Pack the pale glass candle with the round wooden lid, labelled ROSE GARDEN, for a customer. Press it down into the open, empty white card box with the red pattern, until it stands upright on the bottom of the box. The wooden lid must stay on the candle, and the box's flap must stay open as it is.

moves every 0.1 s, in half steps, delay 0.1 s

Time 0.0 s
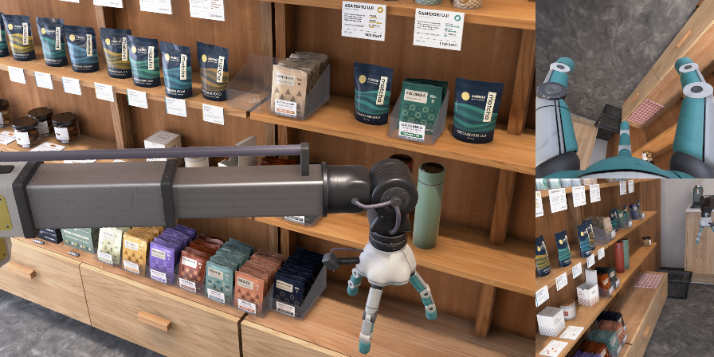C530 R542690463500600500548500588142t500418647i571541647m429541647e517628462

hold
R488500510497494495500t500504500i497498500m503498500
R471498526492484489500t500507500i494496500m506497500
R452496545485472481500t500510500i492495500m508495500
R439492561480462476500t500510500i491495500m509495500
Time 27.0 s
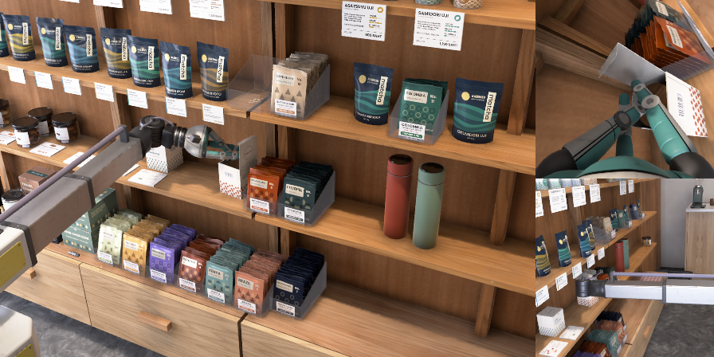C530 R471709661598521494479598502029t500533631i513512655m484508656e403696641

R508508501499500504500
R506510501501500504500
R504510501501500506500
R500510498501500506500
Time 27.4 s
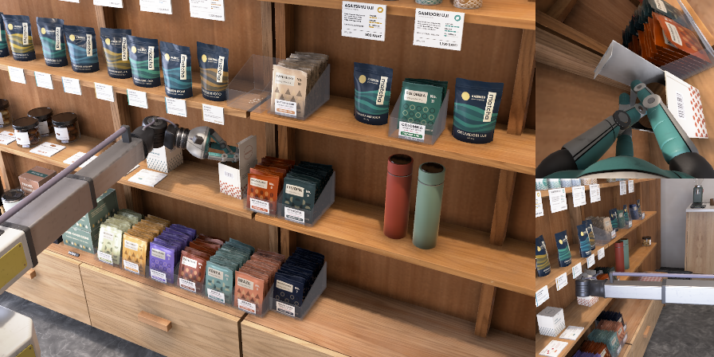C530 R473711662597523494477597501030t500534630i513512655m484508656e405696642

R500510500499500506500
R500510500499500504500
R500510500501500504500t500501499
R502510500501500504500t500501499
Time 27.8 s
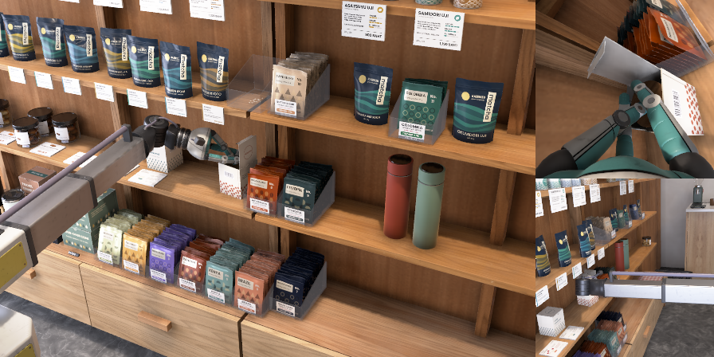C530 R473713662596528494472596502029t500532632i513512655m484508656e405696642

R504510501t500502499
R504510501500500502500t500502498
R506510501500500502500t500505496
R510508500t500509492
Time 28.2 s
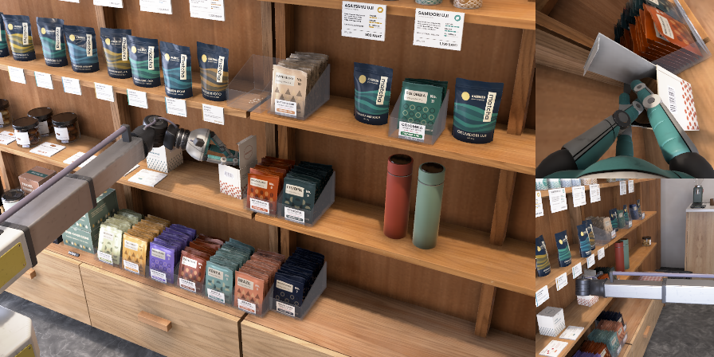C530 R471714662595530494470595502025t500526637i513512655m484508656e405696642

R512508498500502502500t500512490
R514508498t500510492
R514508498502502502500t500511490
R504506503500500500500t500513489
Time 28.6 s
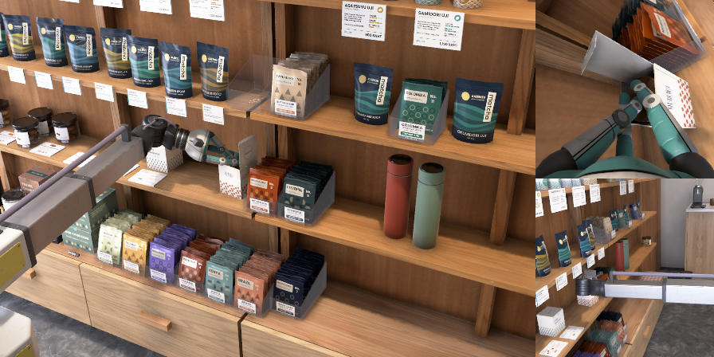C530 R471715662595531494469595502023t500524638i513512655m484508656e405696642

Ri500502500
Rt500517485
R508504503t500518483i500504500
Rt500520480
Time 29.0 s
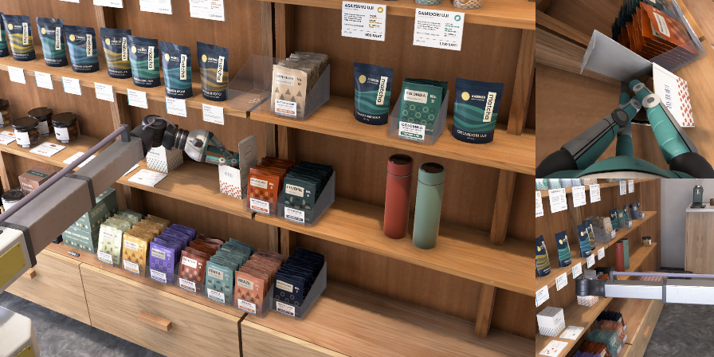C530 R471715662595531494469595501022t500524638i512510655m484508656e405696642

R508504501t500522479i501504501
R508506501t500523477
Rt500523476i501504501
R506510501500500502500t500523476i500500499
R504510503t500523475i499498499
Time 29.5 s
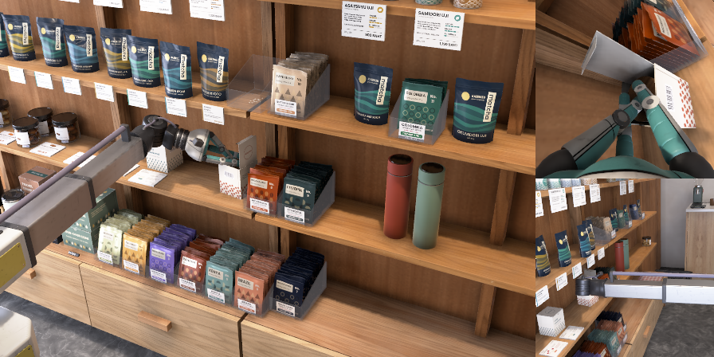C530 R471714662595531494469595501025t500525637i513514656m484508656e405696642

Rt500524473
R506508501t500526471
Rt500526470i501501501
R506504501500500498500t500526471
R506486503500500490500t500527469i502501501
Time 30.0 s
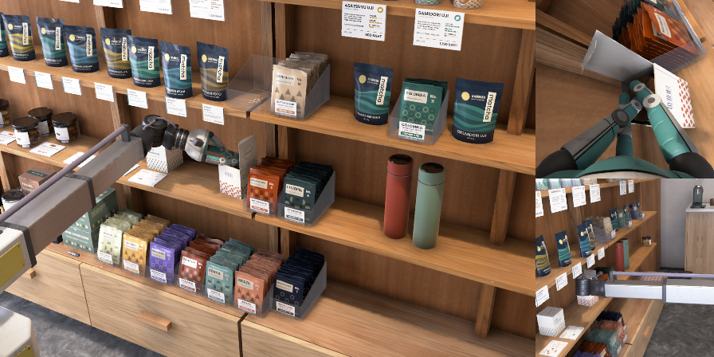C530 R471714662595531494469595501024t500525637i512512655m484508656e405696642

R506466503499500480500t500526469i500501500
R498444502499500471500t500525467
R483438493499500469500t500517474
R461450465500500478500t500506489
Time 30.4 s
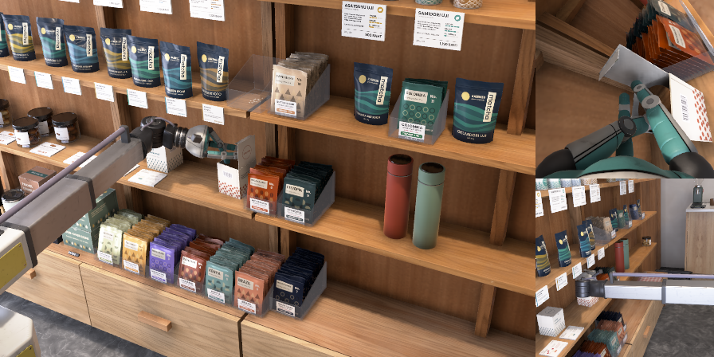C530 R471706662599515494485599500043t500553604i512513656m484508656e402696641

R448472435500500488500t500491515
R446486412t500486522i500499500
R454494407t500487519
R462498411t500489513
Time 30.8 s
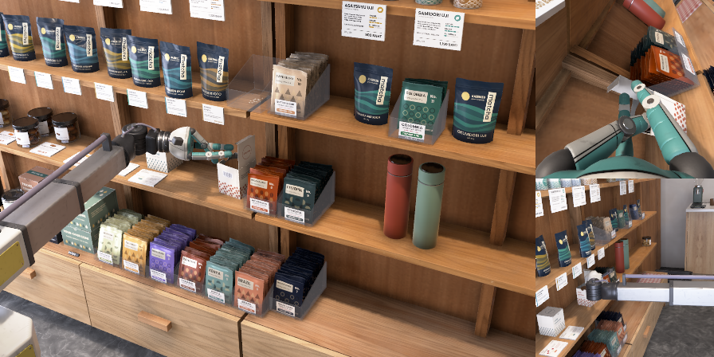C530 R462702648599509494491600500036t500543619i513513656m484508656e394696631

R468498422t500492508
R476498435
R484500451
R492500472t500499501
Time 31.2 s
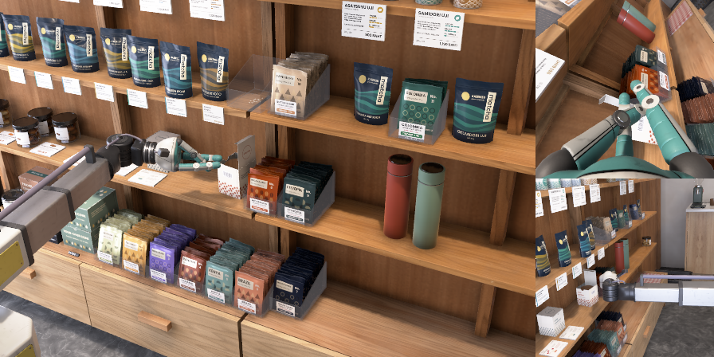C530 R455702632599509494491600500030t500534629i512512656m484508656e387696612

hold
hold
hold
Rt500498502i501501500m499500500
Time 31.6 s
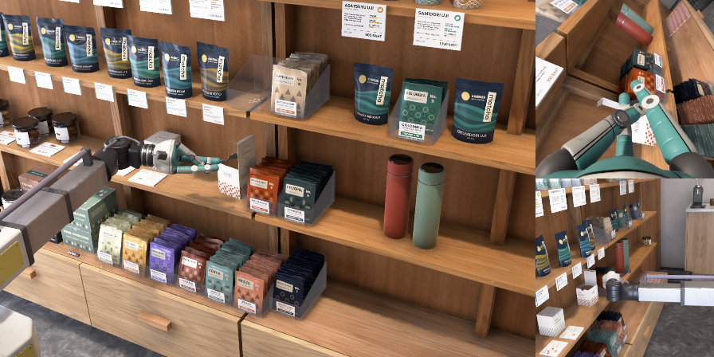C530 R455702631599509494491600500029t500533630i512512656m484508656e386696611

Rt500479515i513506502m489507502
Rt500448525i533516500m469518500
Rt500419522i547523495m458525496
Rt500410504i544522491m459524491
Rt500438494i532517490m469519490
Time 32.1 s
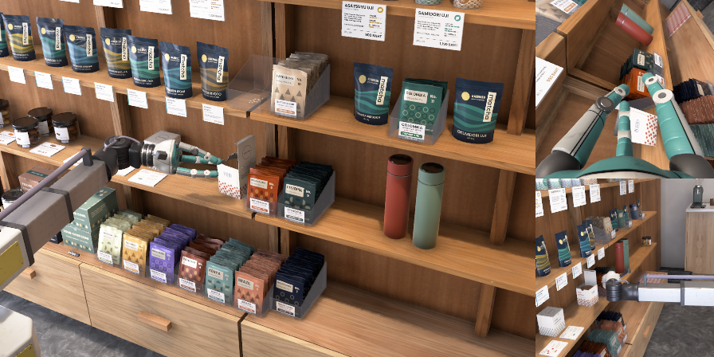C530 R455702631599509494491600500076t500470657i547528655m453526656e386696611

Rt500466491m482511492
Rt500486494i508504496
Rt500493497
hold
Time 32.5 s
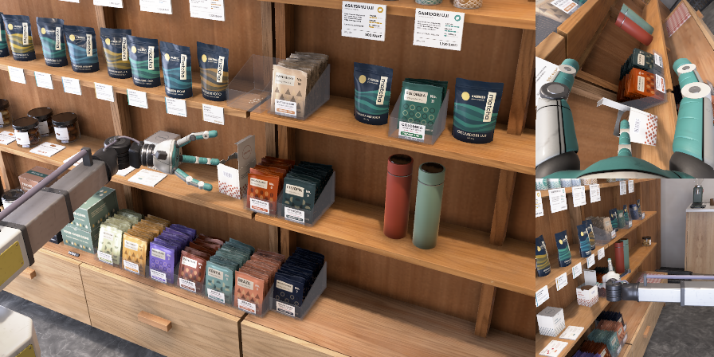C530 R455702631599509494491600500142t500421648i570541647m431540647e386696611

hold
hold
hold
hold
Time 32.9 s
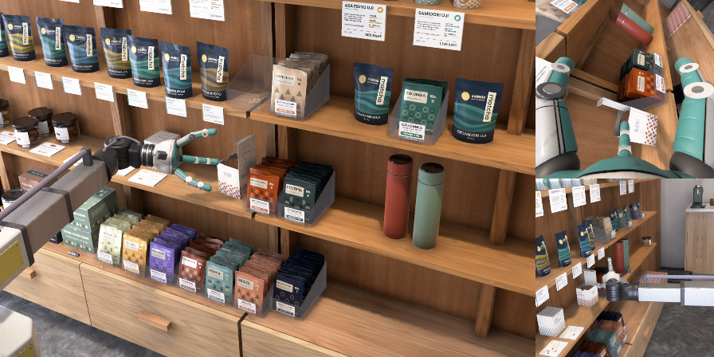C530 R455702631599509494491600500142t500418647i571541647m429541646e386696611

hold
hold
hold
hold
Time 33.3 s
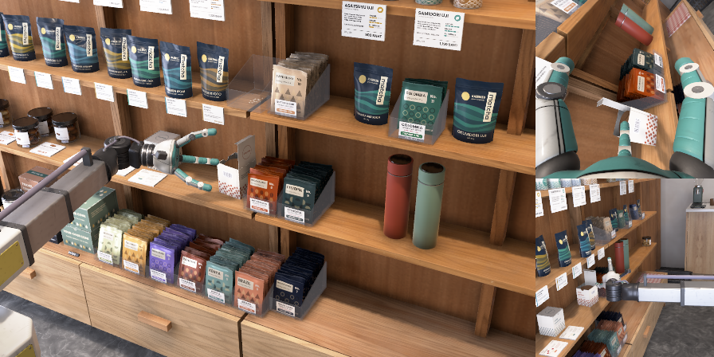C530 R455702631599509494491600500142t500418647i571541647m429541646e386696611

hold
hold
hold
hold
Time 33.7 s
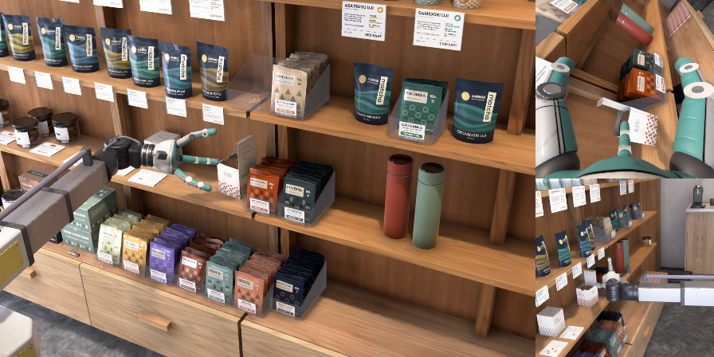C530 R455702631599509494491600500142t500418647i571541647m429541646e386696611

done
